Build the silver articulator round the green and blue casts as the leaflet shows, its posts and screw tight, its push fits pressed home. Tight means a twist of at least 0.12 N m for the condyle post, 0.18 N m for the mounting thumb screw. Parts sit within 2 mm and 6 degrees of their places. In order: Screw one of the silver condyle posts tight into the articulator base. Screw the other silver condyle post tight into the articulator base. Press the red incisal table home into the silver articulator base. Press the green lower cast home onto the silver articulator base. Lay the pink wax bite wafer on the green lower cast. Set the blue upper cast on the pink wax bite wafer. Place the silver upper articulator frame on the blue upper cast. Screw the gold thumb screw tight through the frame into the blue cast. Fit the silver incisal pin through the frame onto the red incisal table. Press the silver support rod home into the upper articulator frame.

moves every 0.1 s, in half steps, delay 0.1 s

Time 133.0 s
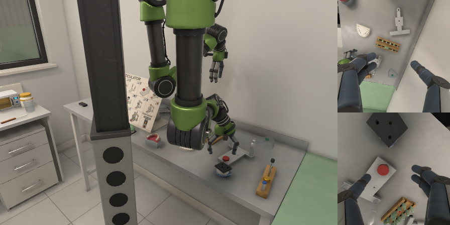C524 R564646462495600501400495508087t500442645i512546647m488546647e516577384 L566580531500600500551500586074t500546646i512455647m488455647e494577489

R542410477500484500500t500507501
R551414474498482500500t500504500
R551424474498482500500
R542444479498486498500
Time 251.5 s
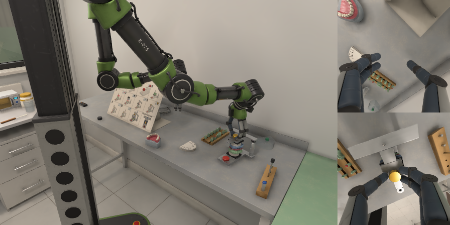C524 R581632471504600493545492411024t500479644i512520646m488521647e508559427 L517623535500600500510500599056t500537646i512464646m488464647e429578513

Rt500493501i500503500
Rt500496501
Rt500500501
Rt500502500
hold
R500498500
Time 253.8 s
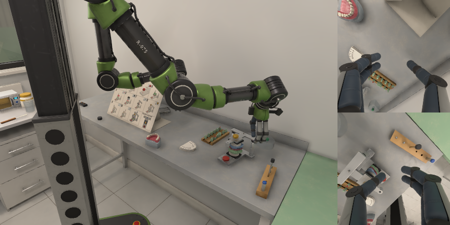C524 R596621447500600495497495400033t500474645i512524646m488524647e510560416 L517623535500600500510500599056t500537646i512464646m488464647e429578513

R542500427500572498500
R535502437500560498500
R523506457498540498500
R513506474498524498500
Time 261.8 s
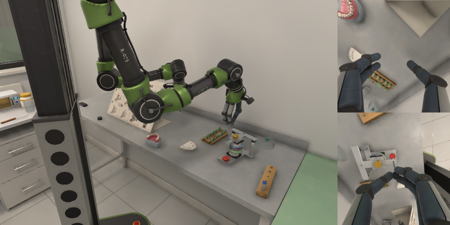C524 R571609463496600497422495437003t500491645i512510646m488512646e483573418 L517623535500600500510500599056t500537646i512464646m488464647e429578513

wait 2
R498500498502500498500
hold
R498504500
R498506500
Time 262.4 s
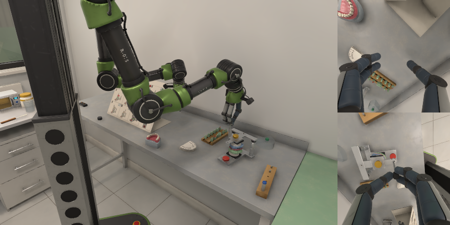C524 R571610463496600497422495437003t500491645i512510646m488512646e483573418 L517623535500600500510500599056t500537646i512464646m488464647e429578513

R498508500
R498506498
R498506498
R498506498
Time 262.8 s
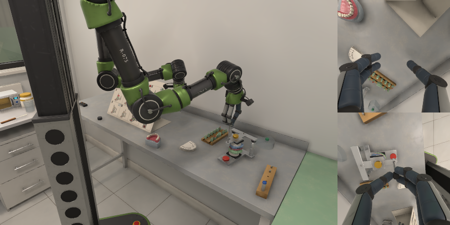C524 R571611463496600497422496437003t500491645i512510646m488512646e482573418 L517623535500600500510500599056t500537646i512464646m488464647e429578513

R498506500
R498506500
hold
R498504498
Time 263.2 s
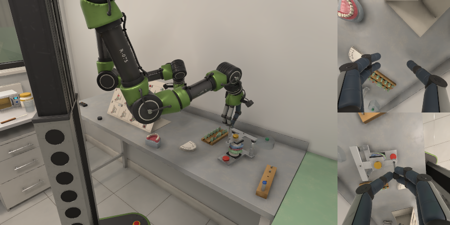C524 R571612463496600497422496437003t500491645i512510646m488512646e482573418 L517623535500600500510500599056t500537646i512464646m488464647e429578513

hold
hold
hold
R498508500
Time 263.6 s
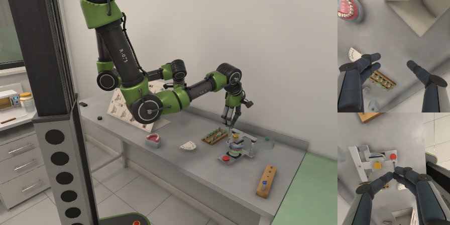C524 R571613463496600497422496437003t500491645i512510646m488512646e482573418 L517623535500600500510500599056t500537646i512464646m488464647e429578513

R498520500
R498536500
R498548500498500498500
R496556498
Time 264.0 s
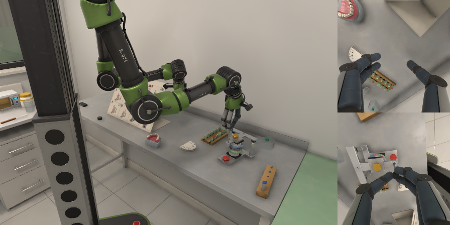C524 R571617463496600497422495437003t500491645i512510646m488512646e482573417 L517623535500600500510500599056t500537646i512464646m488464647e429578513

R496556498
R498552498
R498544498
R498530498
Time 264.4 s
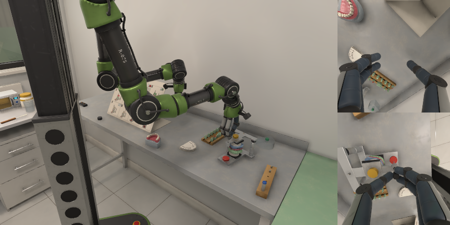C524 R571627463497600496422495437003t500491645i512510646m488512646e481574417 L517623535500600500510500599056t500537646i512464646m488464647e429578513

R498518498
hold
R498502500
hold
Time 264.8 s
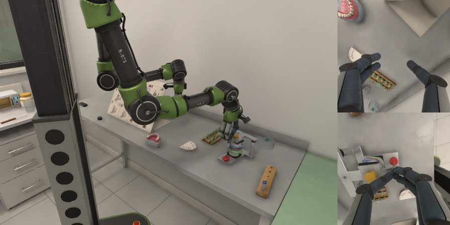C524 R571630463497600496422495437003t500491645i512510646m488512646e480574417 L517623535500600500510500599056t500537646i512464646m488464647e429578513

hold
hold
R498500498500500502500
hold
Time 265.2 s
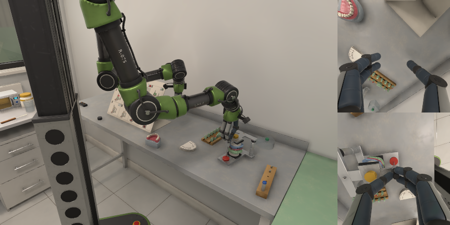C524 R571631463497600496422495437003t500491645i512510646m488512646e480574417 L517623535500600500510500599056t500537646i512464646m488464647e429578513

R498502498
R498504498
hold
hold
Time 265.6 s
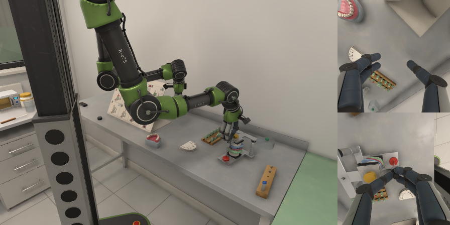C524 R571631463496600496422495437003t500491645i512510646m488512646e481574417 L517623535500600500510500599056t500537646i512464646m488464647e429578513

R498500500
hold
Rt500504499i500496499m500494498
Rt500503499i500497499m500495498
Rt500501500i500499500m500498500
Rt500499500i500501500m500501500
Rt500498500i500502500m500503500
Rt500497500i500504500m500504500
R498500498502500500500t500496500i500505500m500505500
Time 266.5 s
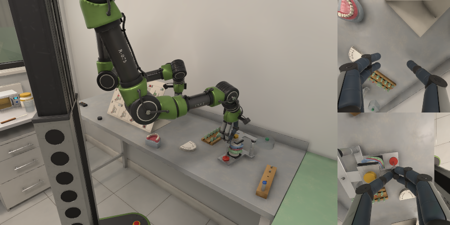C524 R571631463496600496422495437006t500489646i512511646m488513646e481574417 L517623535500600500510500599056t500537646i512464646m488464647e429578513

Rt500491500i500509500m500507500
Ri500507500m500504500
Ri500504500m500502500
R500496500t500496500i500502500m500501500
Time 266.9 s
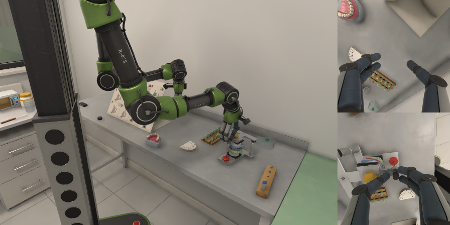C524 R571632463496600497422495437020t500482646i512518646m488519646e481574417 L517623535500600500510500599056t500537646i512464646m488464647e429578513

R500490500t500498500
R500480500
R499466494
R502456486500498500500
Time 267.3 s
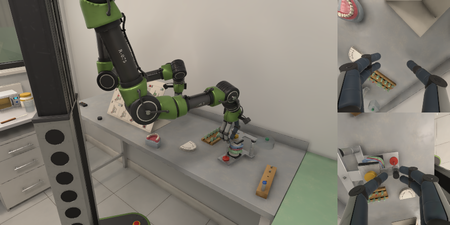C524 R571630463496600497422495437024t500479646i512520646m488520646e481574417 L517623535500600500510500599056t500537646i512464646m488464647e429578513

R512454466500494500500
R521458443500490500500
R536468413500486500500
R545480388498482500500
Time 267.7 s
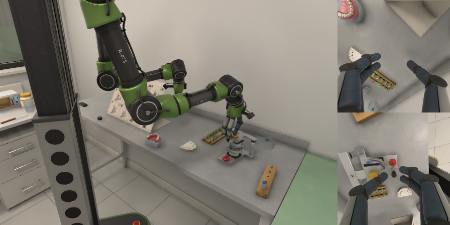C524 R573623458496600497424495435025t500478646i512520646m488520646e482574416 L517623535500600500510500599056t500537646i512464646m488464647e429578513

R553488373498480500500
R556492366500478500500
R556494364500476500500
R555496369500478500500
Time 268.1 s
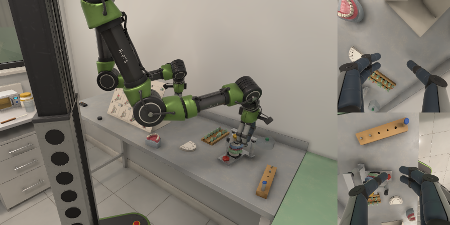C524 R582620437496600496432495427025t500478646i512520646m488520646e487572411 L517623535500600500510500599056t500537646i512464646m488464647e429578513

R548498383498480500500
R539502403498484500500
R526504432498488498500
R515506458
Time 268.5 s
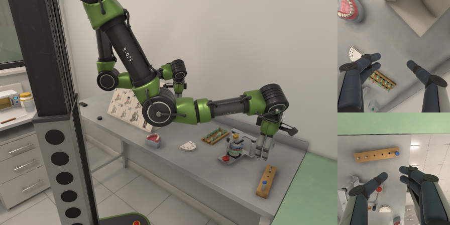C524 R591620416497600496442495419025t500478646i512520646m488520646e496569405 L517623535500600500510500599056t500537646i512464646m488464647e429578513

R506504481500496500500
hold
R498498500500500500500
hold
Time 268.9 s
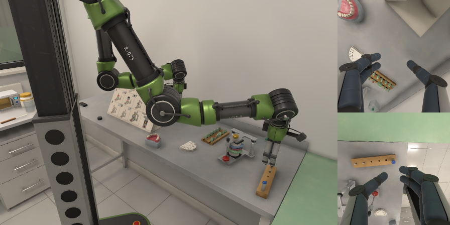C524 R594621410497600496445495417025t500478646i512520646m488520646e499567403 L517622535500600500510500599056t500537646i512464646m488464647e429578513

hold
hold
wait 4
R496508500
R496520500
